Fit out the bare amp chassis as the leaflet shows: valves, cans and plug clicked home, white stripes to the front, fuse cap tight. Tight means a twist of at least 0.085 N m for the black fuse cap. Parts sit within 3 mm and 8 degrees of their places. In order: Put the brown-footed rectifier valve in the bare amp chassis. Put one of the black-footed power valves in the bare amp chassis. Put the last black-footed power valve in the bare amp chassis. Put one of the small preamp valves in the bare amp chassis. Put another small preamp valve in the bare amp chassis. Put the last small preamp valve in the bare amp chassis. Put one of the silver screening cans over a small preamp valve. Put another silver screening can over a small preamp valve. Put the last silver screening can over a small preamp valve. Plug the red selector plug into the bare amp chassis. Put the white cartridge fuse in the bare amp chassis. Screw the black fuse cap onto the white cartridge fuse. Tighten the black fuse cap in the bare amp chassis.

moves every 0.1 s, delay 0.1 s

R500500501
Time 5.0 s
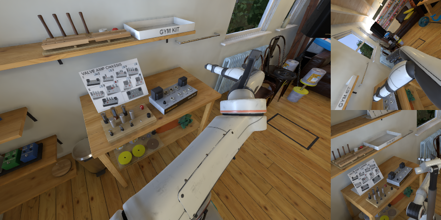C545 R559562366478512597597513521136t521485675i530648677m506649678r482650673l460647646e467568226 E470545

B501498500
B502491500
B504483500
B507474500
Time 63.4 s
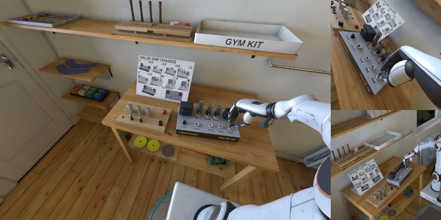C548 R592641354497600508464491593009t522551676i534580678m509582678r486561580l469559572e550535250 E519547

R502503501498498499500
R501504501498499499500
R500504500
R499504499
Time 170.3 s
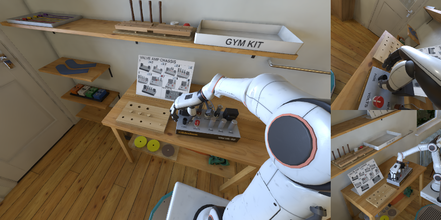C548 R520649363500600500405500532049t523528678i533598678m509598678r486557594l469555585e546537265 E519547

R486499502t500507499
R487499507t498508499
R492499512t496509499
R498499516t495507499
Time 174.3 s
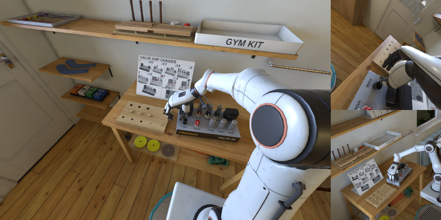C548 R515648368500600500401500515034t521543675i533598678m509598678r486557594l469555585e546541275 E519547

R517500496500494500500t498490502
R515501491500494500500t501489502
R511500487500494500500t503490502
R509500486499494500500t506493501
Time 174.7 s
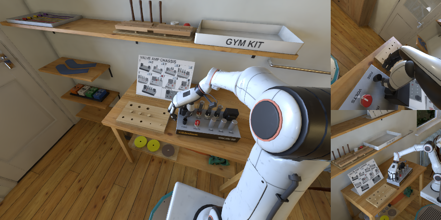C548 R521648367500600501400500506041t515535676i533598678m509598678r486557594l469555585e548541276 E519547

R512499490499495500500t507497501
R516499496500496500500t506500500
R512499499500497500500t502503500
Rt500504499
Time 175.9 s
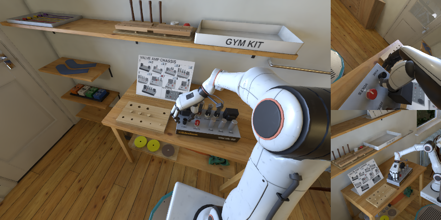C548 R523649363500600500400500498045t521531677i533598678m509598678r486557594l469555585e548541276 E519547

R491499488t502505499
R487498492t503508499
R484498497t503511499
R483499501t502515498
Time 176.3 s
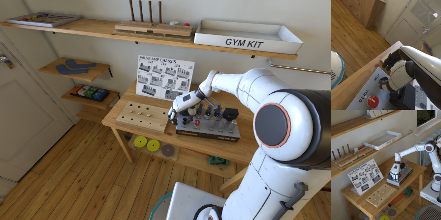C548 R519649360501600500400501498054t521523678i533598678m509598678r486557594l469555585e546540273 E519547

R485499506t501521498
R487499512t498527497
R492499515t495533496
R498500516t492538495
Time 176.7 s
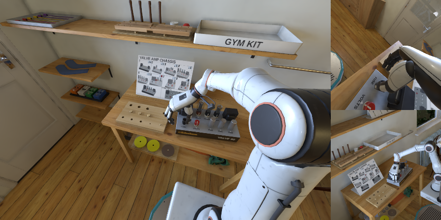C547 R515648364501600499400501499063t535514678i533598678m509598678r486557594l469555585e545541277 E519547

R503499514t486542494
R507499511t482543492
R508499507t479541491
R507499504t476537490
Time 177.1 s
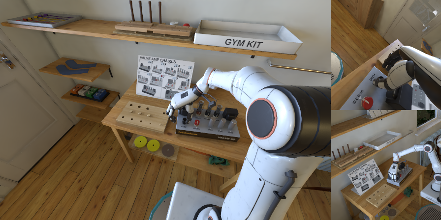C547 R519649366501600498400501500047t541529677i533598678m509598678r486557594l469555585e547542279 E519547

R504498500t474533491
R501497496t473529491
R497497494t476525492
R492497494t477522491
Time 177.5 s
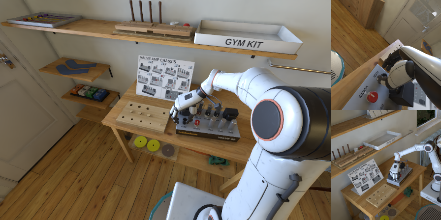C547 R523649362500600499400500499035t528542676i533598678m509598678r486557594l469555585e547540275 E519547

R487496496t480520492
R483497498t484520492
R479496502t486522492
R478497506t489526492
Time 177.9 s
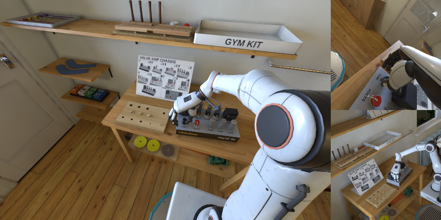C547 R520649359501600499400501499045t517532677i533598678m509598678r486557594l469555585e546540273 E519547

R479497512t490531491
R482498517t490537490
R488498521t488541489
R494498522t484545488
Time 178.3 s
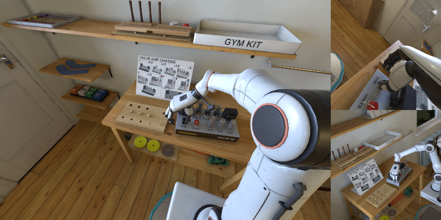C547 R516649362501600498400501501056t526521678i533598678m509598678r486557594l469555585e545541276 E519547

R500499519t481547487
R505498515t479546486
R507498508t479540487
R506497503t480533488
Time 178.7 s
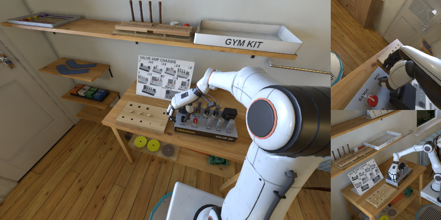C547 R520649366500600498400500500033t523544675i533598678m509598678r486557594l469555585e547542279 E519547

R504496498t483526489
R503495496t484520491
R508494498t487515493
R513494502t490510495
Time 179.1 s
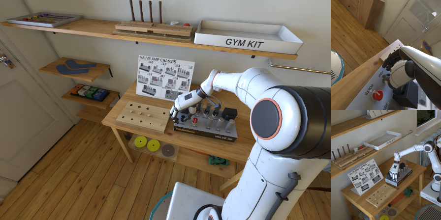C548 R523650363500600499400500499023t514554672i533598678m509598678r486557594l469555585e548541277 E519547

R510495503t491503497
Rt495494501
R501498502t498489503
Rt501486504
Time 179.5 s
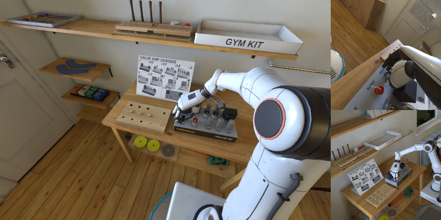C548 R526648364500600500400500498021t507556670i533598678m509598678r486557594l469555585e549541277 E519547

Rt509484505
Rt512486504
R496499499t511490503
R488499498
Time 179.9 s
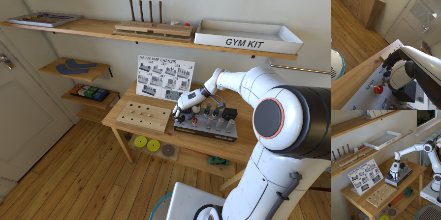C548 R526648364500600500400500498039t517538675i533598678m509598678r486557594l469555585e549541277 E519547

R485499495
R490499491
R493499489
R491499491
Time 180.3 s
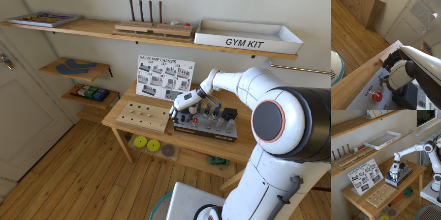C548 R521648361500600500400500498042t521535676i533598678m509598678r486557594l469555585e547540274 E519547

R487499495
R486499499
R488499504
R491499509
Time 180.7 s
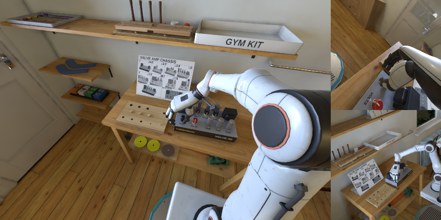C548 R515648360500600500400500498042t521535676i533598678m509598678r486557594l469555585e546540274 E519547

R496499513
R503499514
R509499512
R514500509t493498500
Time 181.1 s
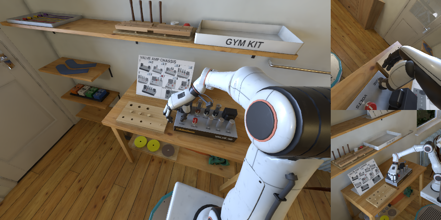C547 R515648366500600499400500498037t530540676i533598678m509598678r486557594l469555585e546542279 E519547

R517500505t489494501
R518500502t485489502
R517500498t483483503
R512500493t483484502
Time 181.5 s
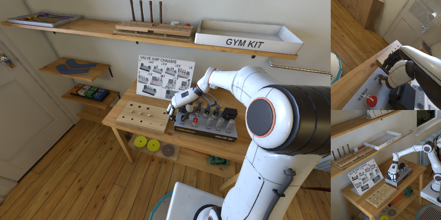C548 R521649366500600500400500498041t522536677i533598678m509598678r486557594l469555585e547542278 E519547

R511499491
R516498494t503502500
R516499497t507505500
R508500499
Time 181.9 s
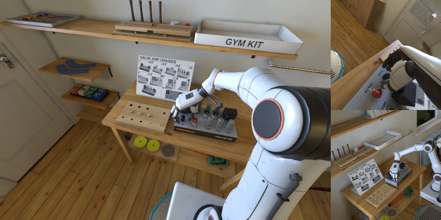C548 R526648364499600500400499498044t517533677i533598678m509598678r486557594l469555585e549541277 E519547

Rt504502500
Rt503501499
hold
R496499499t501500500
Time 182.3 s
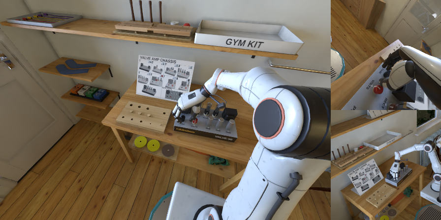C548 R527648364500600500400500498042t522535676i533598678m509598678r486557594l469555585e549541277 E519547

R488499499t499499500m501500499
R485499496m500500499
R489499490
R493499488
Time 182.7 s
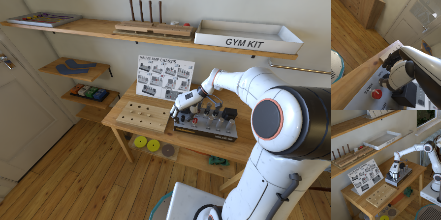C548 R522649362500600500400500498042t521535676i533598678m509598677r486557594l469555585e547540275 E519547

R491498491
R488499495
R486499499
R487499504
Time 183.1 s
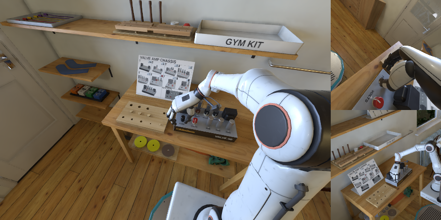C548 R517648360500600500400500498042t521534676i533598678m509598677r486557594l469555585e546540273 E519547

R491499510
R497500513
R503499514
R509499512
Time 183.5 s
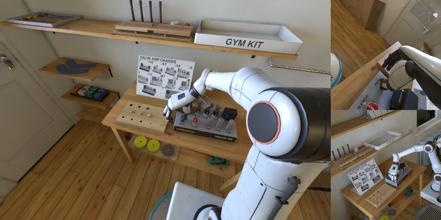C548 R514648365500600499400500498041t527536676i533598678m509598677r486557594l469555585e546541278 E519547

R514500509
R517500506t489495501
R518499502t485489502
R516499498t483485503
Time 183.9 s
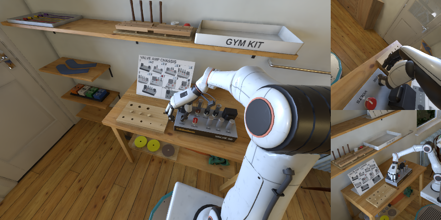C547 R518648367500600499400500499032t531545675i533598678m509598677r486557594l469555585e547542279 E519547

R512500493t482485502
R511499491t489492500
R516499494t503501500
R516499497t508504500
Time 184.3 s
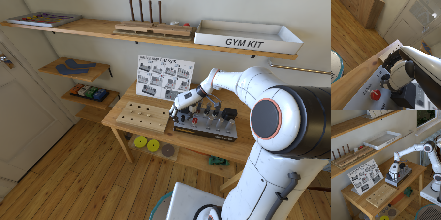C548 R524648364500600500400500498048t512529677i533598678m509598677r486557594l469555585e548541277 E519547

Rt508505500
Rt505502500
Rt503501500m500500501
Rt501501500
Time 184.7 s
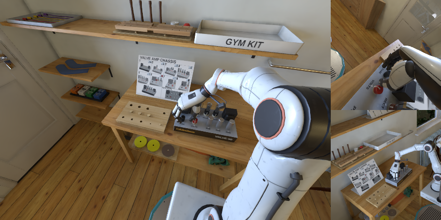C548 R527648364500600500400500498042t522535677i533598678m509599678r486557594l469555585e549541277 E519547

Rt500506500i500496500m500496500
Rm500494500
Rt499505500i500495500m500499500
Rt500505500i500495500
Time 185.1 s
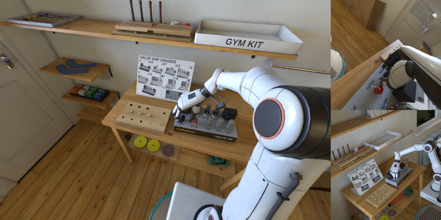C548 R526648364500600500400500498034t522540677i533594678m509597679r486557594l469555585e549541277 E519547

Rt500505500i500495500
Rt500505500i500495500
Rt500505500i500495500
Rt500505500i500495500
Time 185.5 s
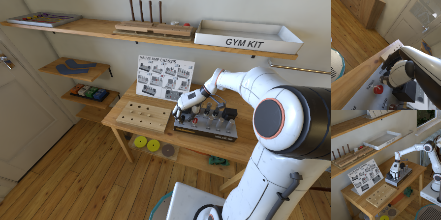C548 R527648364500600500400500498026t522546677i533588678m509598678r486557594l469555585e549541277 E519547

Rt500505500i500495500
Rt500505500i500495500
Rt500505500i500495500
Rt500505500i500495500
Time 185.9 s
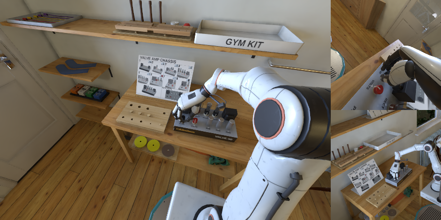C548 R527648364500600500400500498016t522552677i533582678m509598678r486557594l469555585e549541277 E519547

Rt499505500i500495500
Rt499505500i500495500
Rt500505500i500494500
Rt501503498i500498499m500496499l501500499
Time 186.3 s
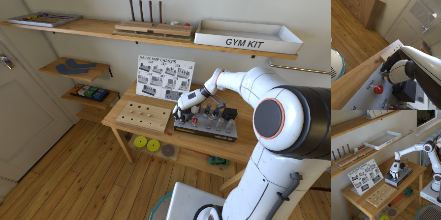C548 R527648364500600500400500498007t521558677i533576678m509598678r486557594l469555585e549541277 E519547

Rt501509496i499497498m500493498r500501496l501501497
Rt502516493i498494496m500490496r500500496l501501496
Rt502516493i498493496m500490496r500500496l501501496
Rt501508497i499495498m500493498r500500496l501501496
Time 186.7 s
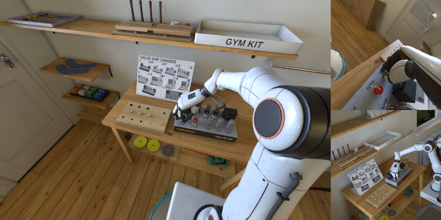C548 R526649364500600500400500498000t521564674i533576677m509595677r486557590l470556581e549541277 E519547

Rt501498501i500498500m500498500r500500496
Rt500494502i500500501m499500500r500501496l500501497
Rr499501496l500500497
Rr499501498l500501498
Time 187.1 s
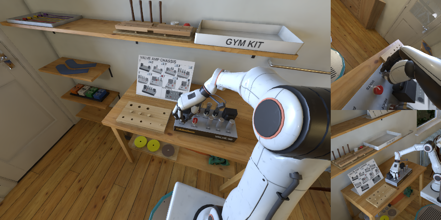C548 R526648364500600500400500498005t521560675i533576678m509596678r486558584l470558576e549541277 E519547

Rt502507498i499496498m500494498r499501500l500500501
Rt502515495i498492497m500490497r500502500l501500500
Rt503517493i498491496m500489496r500502498l500500498
Rt502508497i499495498m500493498r500501496l500501497
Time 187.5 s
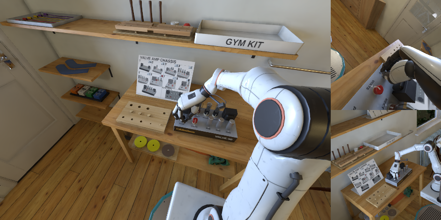C548 R526648364500600500400500497000t521565674i533575678m509595678r486559584l470558576e549541277 E519547

Rt501498500i500499499m500498499r499501496l500501497
Rt500494502i501500500m500499500r499501497l500501497
Rm500499500r500501500l501500500
Rr500500503l501499503
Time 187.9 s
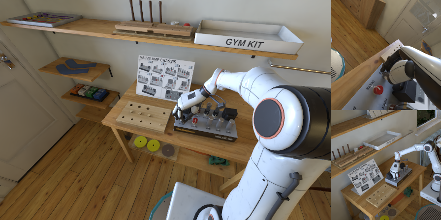C548 R526648364500600500400500497004t521560675i534576678m509596678r485560580l469559572e549541277 E519547

Rt501506498i499497499m499494498r500499504l501498504
Rt502514495i498493498m499491497r500499502l501499502
Rt503517494i497491497m499489496r500501499l501501499
Rt502511496i498493497m500491497r500501496l501501497
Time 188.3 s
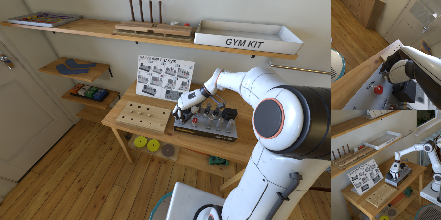C548 R526648364500600500400500497000t521565674i534575678m509595678r486559583l469558576e549541277 E519547

R502499500t501501499i499497498m500496498l500501497
Rt501493502i500501500m500499500r500501496l499501497
Rt501497501i500499500m500498499r500501500l500501500
Rt502507498i499495499m499493498r500500502l501499502
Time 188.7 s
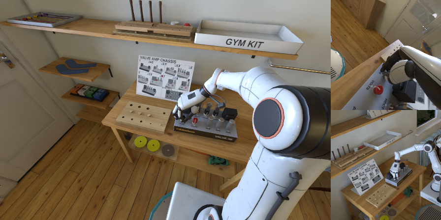C548 R526648364500600500400500497003t521561675i534576678m509596678r486561579l468559572e549541277 E519547

Rt503516494i498491496m499489496r500500502l501499502
Rr499500500l501500500
Ri498492497r499501498
Rl500501499
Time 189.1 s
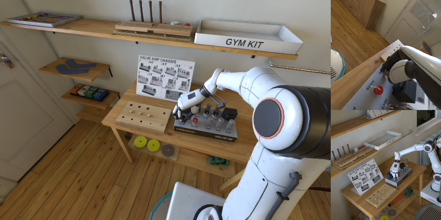C548 R526648364500600500400500497000t521566673i534576678m509594677r485561580l469559573e549541277 E519547

hold
hold
R503499500500506500500
R503499499500516500500
R503499499501523499500
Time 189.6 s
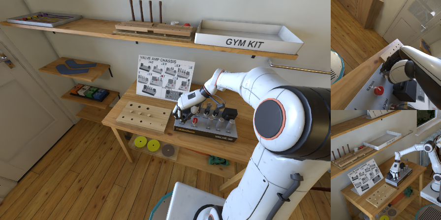C548 R526649363499600499400499508000t520566673i534576678m509594678r485561580l468559573e549540274 E519547

R503499500502526499500l501500499
R504499501502526499500
R505499502502527499500
R506499503502526499500
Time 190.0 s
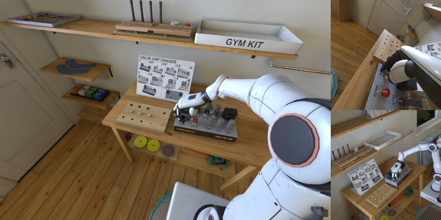C547 R525648363499600498410500544000t520566673i534576678m511597678r485561580l469559572e548537263 E519547

R507499504502527499500
R508499505502521498500t503507497i498493497m498488496l500500501
R510499505502512498500t502494501i500503500m498491498r500498505l501500504
Rt501478503i502514500m498494499r501495508l501497509
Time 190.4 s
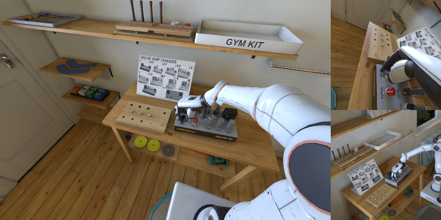C547 R525648362498600498425500566004t521563674i534577677m513600679r485560582l469559574e546535255 E519547

R510500506t501474503i502518501m496494499r501498507l501496510
Ri500515500m495492498r500499504
Rm494490498r500500503l501499504
Ri498502500m494487497r500500503l501500502
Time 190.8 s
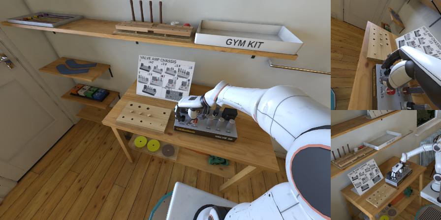C547 R525648362498600499425499566037t521540676i534594678m513603680r486557589l469555583e546535255 E519547

Rm494485496r500500503
R509500505501494498500m495483495r500500503
R510501506501479498500m495482494r500500503
R509501506501469499500m496480494
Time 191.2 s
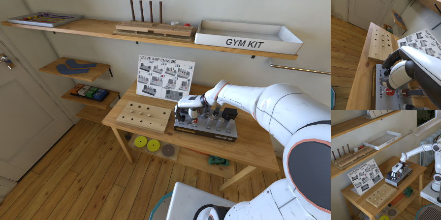C547 R525648363499600500411499546037t521539676i533594678m509601679r486557593l470555584e547536260 E519547

R508500505501465499500m496480493
R507500504500474499500t500503500i500495500m499494497
R505500502499488500500m501498498
R504499501t500503500i500495500m502499499
